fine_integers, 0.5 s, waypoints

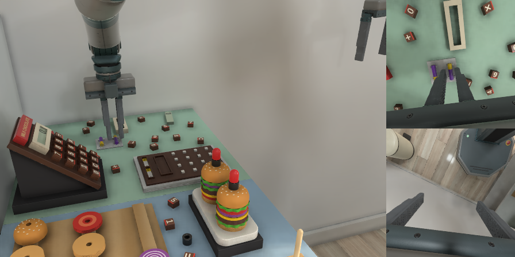R 317 -307 198, 0 0 -100, 0 100 0, 128. L 587 475 28, -1 0 -100, -30 -95 0, 21. Base. Camera -257 807 460, 74 -52 -43, -58 -81 0
31742,-30664,19823,2,-31395,32,12800,58693,47523,2768,31033,-4789,-133,2128,0,0,0

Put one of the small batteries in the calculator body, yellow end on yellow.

31717,-30650,19836,2,-31407,14,12800,58747,47529,2005,31091,-4847,-59,2129,-1,2,-3
